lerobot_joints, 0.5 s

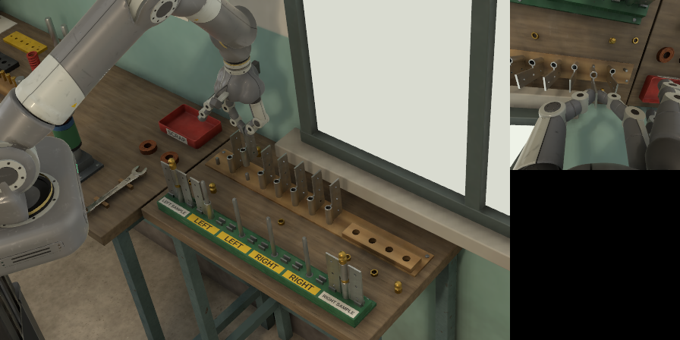R joints -4 52 34 98 -48 49 -83, 549 300 156, -3 6 -100, -58 82 6, 0, tips 0 -11 175, 30 112 167, 0 10 177, -30 110 168. Torso joints 945. Camera 301 -1243 1365, 12 75 -65, 95 -28 -14
{"j1.pos": -4.4, "j2.pos": 51.6, "j3.pos": 34.3, "j4.pos": 97.5, "j5.pos": -47.7, "j6.pos": 48.6, "j7.pos": -83.1, "grip.pos": 0, "thumb_x.pos": 0.0, "thumb_y.pos": -10.5, "thumb_z.pos": 175.1, "index_x.pos": 30.3, "index_y.pos": 111.6, "index_z.pos": 167.3, "middle_x.pos": 0.0, "middle_y.pos": 9.8, "middle_z.pos": 177.3, "ring_x.pos": -30.3, "ring_y.pos": 110.0, "ring_z.pos": 167.8, "t1.pos": 945.4}

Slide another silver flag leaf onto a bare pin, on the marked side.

{"j1.pos": 6.1, "j2.pos": 42.7, "j3.pos": 45.3, "j4.pos": 101.8, "j5.pos": -49.2, "j6.pos": 61.7, "j7.pos": -120.4, "grip.pos": 0, "thumb_x.pos": 0.0, "thumb_y.pos": 6.8, "thumb_z.pos": 166.7, "index_x.pos": 30.3, "index_y.pos": 97.4, "index_z.pos": 175.0, "middle_x.pos": 0.0, "middle_y.pos": -17.0, "middle_z.pos": 162.5, "ring_x.pos": -30.3, "ring_y.pos": 95.3, "ring_z.pos": 175.4, "t1.pos": 945.4}
